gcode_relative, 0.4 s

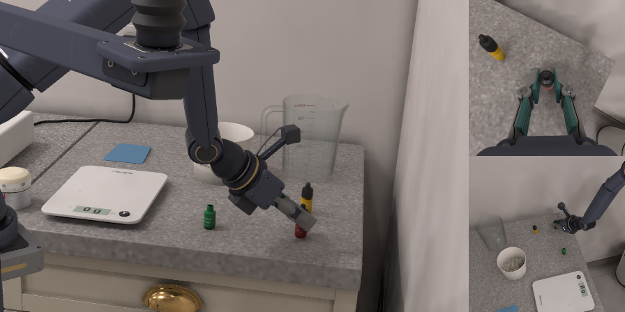R 637 -31 38, 75 -16 -64, -20 -98 0, 19. Camera -141 -883 566, 56 75 -35, 81 -58 5

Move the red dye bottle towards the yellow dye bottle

G91 G1 X0.3 Y-0.5 Z-4.1 A0.0 B0.0 C0.0 S51.7
